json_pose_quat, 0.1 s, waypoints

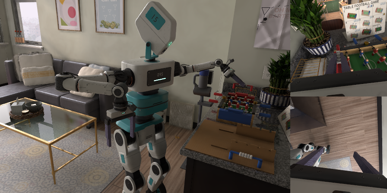R 287 -389 78, 0 0 -100, 0 -100 0, 128. L 333 739 174, 77 28 -58, 34 -94 0, 15. Base. Camera 1098 -936 655, -71 62 -34, 65 76 2
{"right": {"position": [0.287, -0.389, 0.078], "rotation": [0.000, -1.000, 0.000, 0.000], "gripper": 0.128}, "left": {"position": [0.333, 0.739, 0.174], "rotation": [0.078, -0.875, -0.154, -0.452], "gripper": 0.015}, "base": [0.000, 0.000, 0.000]}

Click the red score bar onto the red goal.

{"right": {"position": [0.288, -0.389, 0.078]}, "left": {"position": [0.329, 0.753, 0.157], "rotation": [0.086, -0.873, -0.167, -0.451], "gripper": 0.000}}
